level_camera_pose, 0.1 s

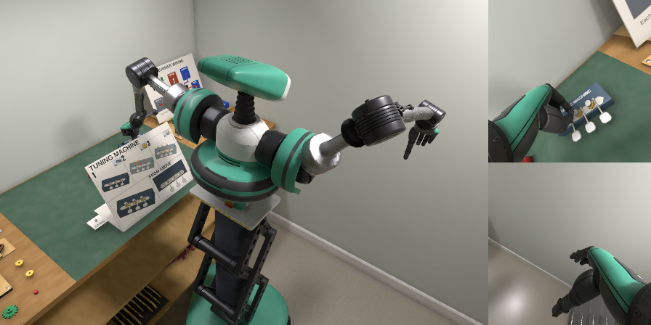R 619 673 956, 0 100 0, 60 0 80, 96, tips 15 -12 123, 21 106 124, 4 106 125, -13 107 122, -28 104 102. L -530 1036 1460, -4 100 1, 76 4 -65, 0, tips 12 -46 121, 17 -53 125, 6 -44 64, -10 -41 57, -22 -41 52. Base. Camera 1092, 3 62 78, 100 -5 0
R655668489500600500560500580096t500500500i500500500m500500500r500500500l500500500 L368759615496600501576504435000t500500500i500500500m500500500r500500500l500500500 B500500500

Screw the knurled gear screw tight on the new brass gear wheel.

L369758616496600502576504435000t505495497i503513493m500499501r500500502l500500501
